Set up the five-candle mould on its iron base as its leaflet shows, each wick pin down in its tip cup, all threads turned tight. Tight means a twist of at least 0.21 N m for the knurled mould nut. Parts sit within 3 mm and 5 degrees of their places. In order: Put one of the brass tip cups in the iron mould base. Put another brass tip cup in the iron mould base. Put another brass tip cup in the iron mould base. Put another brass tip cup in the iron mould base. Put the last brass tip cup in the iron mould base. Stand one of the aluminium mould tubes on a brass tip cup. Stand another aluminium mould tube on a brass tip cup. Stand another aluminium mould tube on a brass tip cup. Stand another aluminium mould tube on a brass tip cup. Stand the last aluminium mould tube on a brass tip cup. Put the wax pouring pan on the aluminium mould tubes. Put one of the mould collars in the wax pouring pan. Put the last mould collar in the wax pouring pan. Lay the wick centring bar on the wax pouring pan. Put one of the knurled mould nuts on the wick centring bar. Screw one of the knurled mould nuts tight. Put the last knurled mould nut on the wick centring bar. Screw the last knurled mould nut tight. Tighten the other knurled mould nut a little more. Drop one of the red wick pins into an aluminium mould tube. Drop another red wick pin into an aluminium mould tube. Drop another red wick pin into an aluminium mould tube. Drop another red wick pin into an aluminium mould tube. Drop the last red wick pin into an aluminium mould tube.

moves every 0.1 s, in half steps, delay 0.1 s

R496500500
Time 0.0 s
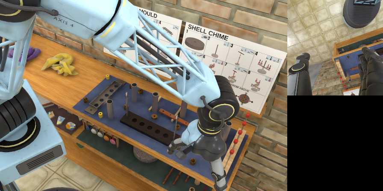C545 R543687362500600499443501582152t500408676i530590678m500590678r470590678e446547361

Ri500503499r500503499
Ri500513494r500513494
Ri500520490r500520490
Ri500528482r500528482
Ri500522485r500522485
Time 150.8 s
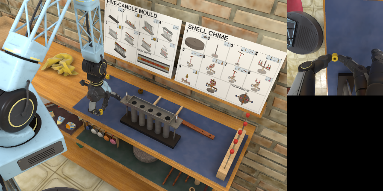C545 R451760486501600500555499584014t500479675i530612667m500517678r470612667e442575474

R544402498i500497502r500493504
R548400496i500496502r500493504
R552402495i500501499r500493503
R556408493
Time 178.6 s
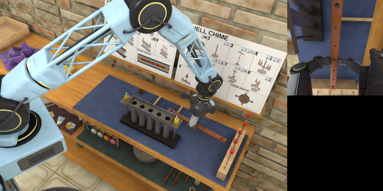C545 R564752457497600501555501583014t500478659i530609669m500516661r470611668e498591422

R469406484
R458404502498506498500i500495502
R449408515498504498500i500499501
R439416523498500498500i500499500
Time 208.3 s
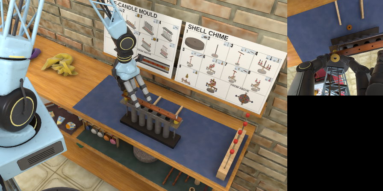C545 R483724482501600500564499423026t500474676i530623658m500524678r470621660e429553454

R498500500500504500500i500492506r500492507
R498500498500524500500t500512496i500492506m500483494r500491507e494518532
R498500498500548500500i500492506r500493505e475524551
R498500498500578500500i500492505r500495503
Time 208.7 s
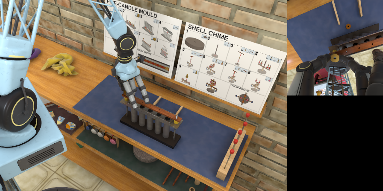C545 R483724482500600500555500417024t500475676i530614666m500522677r470612667e428554455

R498500498500598500500i500492505r500497502
R498500498502608500500i500492505r500496502
R498500498502608500500i500492505r500495503
R498500498500606500500i500492504
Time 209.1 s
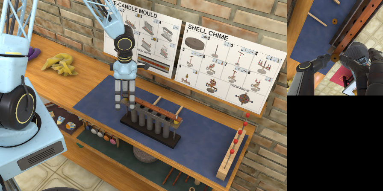C545 R483724482500600500489500401024t500475676i530605672m500522677r470607671e420557463

R498502498500602500500r500495503
R498502498500602498500
R498502498500602498500i500496501
R498502498500600500500
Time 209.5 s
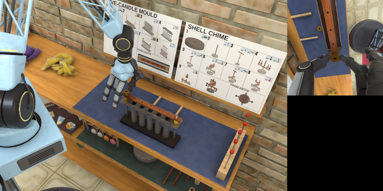C545 R483724482500600500430500428024t500475676i530598675m500522677r470602673e411562471

R498502498502598500500
R500502498502596500500
R498502498500596500500
R500502498500598500500
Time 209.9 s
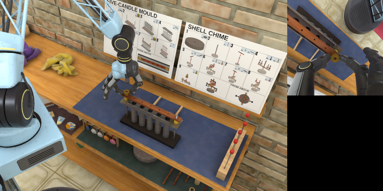C545 R483724482500600500400500500024t500475675i530594676m500523677r470601674e403568479

R498502496500596500500
R498502496500594498500
R500502496500594498500
R498502496500594500500
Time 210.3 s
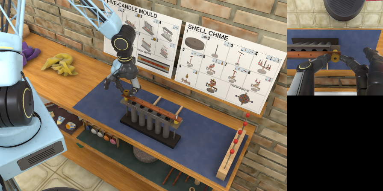C545 R483724482501600500423501564024t500476675i530594676m500523677r470601674e396576487

R500504496502592500500
R500502496502590500500e488558543
R498502496500590500500
R498504498500590500500
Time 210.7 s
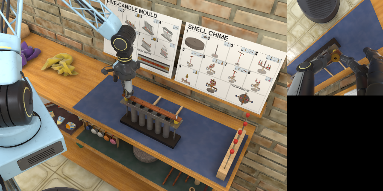C545 R483724482500600500479500598024t500476675i530594676m500524678r470601674e390583493

R500504496500590500500
R500502496500590500500
R500504496500590500500
R500504496500588500500
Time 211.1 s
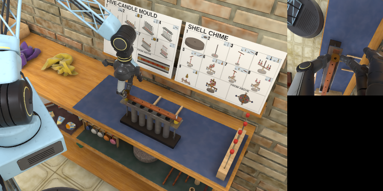C545 R483724482500600500542500591024t500476675i530594676m500523677r470601674e385591498

R500504496500566500500
R500504496500532500500
hold
R500502496500500500500
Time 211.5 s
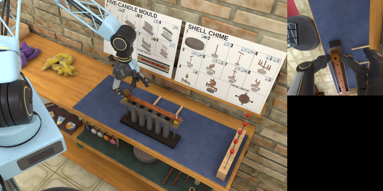C545 R483724482500600500573500568024t500476675i530594676m500523677r470601674e382596500

hold
R498502498500500500500
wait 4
R498502498500500500500
hold
hold
hold
R498502498500498500500t500506498m500488496
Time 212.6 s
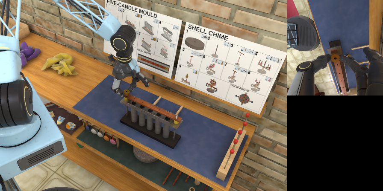C545 R483724482500600500574500567024t500476675i530594676m500523677r470601674e382596500

R500502496500492500500t500501499m500497499
R500502496500484500500t500499500m500501500
R500502496498472500500
R498502496498458500500t500499500m500501500
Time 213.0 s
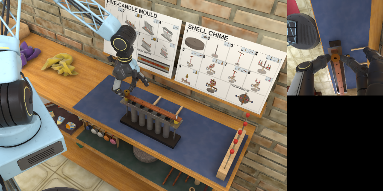C545 R483724482500600500568500573027t500475675i530594676m500525678r470601674e383595500

R498502498500438500500
R498500498500422500500t500495500i500504498m500503500r500503498
R498500498500414500500m500504500
R498500500500410498500
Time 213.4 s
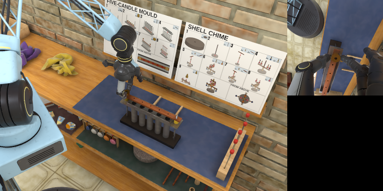C545 R483724481500600500527500596031t500473675i530596675m500527678r470602673e386591498

R498500500500410498500
R498498500498410500500t500498500i500511494r500510494
R500500498498410500500i500514492r500515490e536486492
R500500500500408500500i500520488
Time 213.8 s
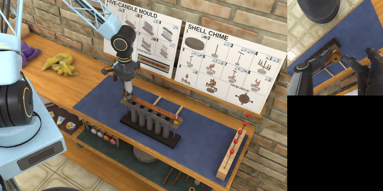C545 R483724482500600500464500593037t500470675i530602672m500530678r470609669e390583493

R498500500500408500500i500513492r500511491
R498500498500410498500i500509493r500506495
R498500500498408498500i500508494r500505496
R498500500498406500500r500504496
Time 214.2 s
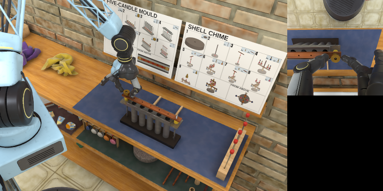C545 R483724481501600500414501551037t500469675i530618662m500530678r470621661e396576487

R498500500500406500500
R498500498500406500500i500501499r500504497
R498498498500406500500
R498500500498404500500
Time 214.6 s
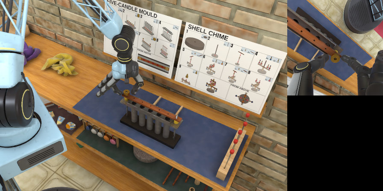C545 R483724481500600500401500485037t500469675i530624658m500530678r470622659e403569480

R498500500500402500500i500502498r500501499
R498500500500400500500
R498500498500400498500
R498500498500398498500
